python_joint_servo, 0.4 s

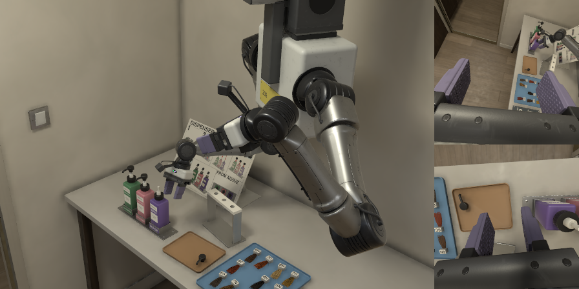R joints -17 4 10 108 25 -72 136, 347 -277 228, 37 24 -90, 55 -84 0, 40. L joints 21 58 23 125 -70 88 -14, 389 354 779, 43 -75 -51, -86 -51 3, 94. Torso joints 763. Base. Camera 743 1351 1313, -29 -84 -46, -95 33 1
right.servo_j([-0.297, 0.076, 0.174, 1.881, 0.429, -1.257, 2.375])
right.gripper.move(0.040)
left.servo_j([0.365, 1.011, 0.404, 2.174, -1.222, 1.537, -0.248])
left.gripper.move(0.094)
torso.move(0.763)
base.move(0.000, 0.000, 0.000)

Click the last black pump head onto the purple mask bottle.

right.servo_j([-0.379, -0.056, 0.054, 1.784, 0.308, -1.066, 2.311])
